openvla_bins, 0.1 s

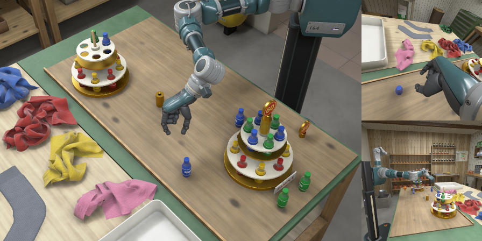R -16 33 1363, 1 88 47, -100 3 -3, 18, tips 15 24 124, 15 70 125, 6 43 74, -10 40 66, -21 39 60. Base. Camera 1193, 0 -67 -74

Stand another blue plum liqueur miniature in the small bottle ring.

135 141 127 127 128 127 49 128 128 128 128 128 128 128 128 128 128 128 128 128 128 128 128 128 128
